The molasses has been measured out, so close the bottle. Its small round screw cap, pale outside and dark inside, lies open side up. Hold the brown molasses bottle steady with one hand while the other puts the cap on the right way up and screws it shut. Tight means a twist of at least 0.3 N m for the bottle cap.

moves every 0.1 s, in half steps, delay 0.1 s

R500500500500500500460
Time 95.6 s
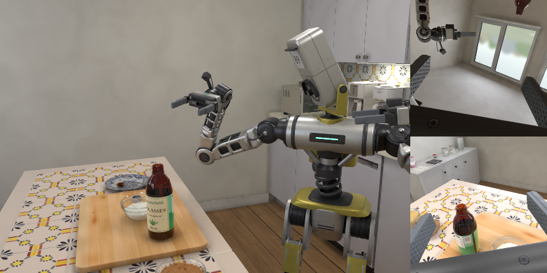C513 R480550554437515424422486561110e500608621 L605552505406512533467497406110e673614473

R488516510500502498500
R470540525503504496500
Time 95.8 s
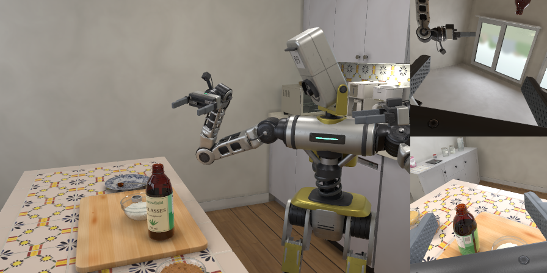C513 R480551555437516424423486562073e500609621 L605552505406512533467497406110e673614473

R451568539504506493500
R439586549504510489500
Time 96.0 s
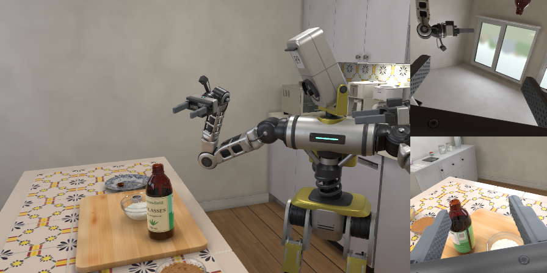C513 R475558559436518426423487563070e504617620 L605552505406512533467497406110e673614473

R434598554507514485500
R432602553508516483500
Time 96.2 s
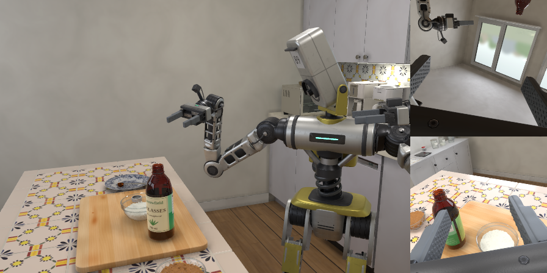C513 R469566563434522428425490565070e508622619 L605552505406512533467497406110e673614473

R433604549508518481500
R433606548511520478500
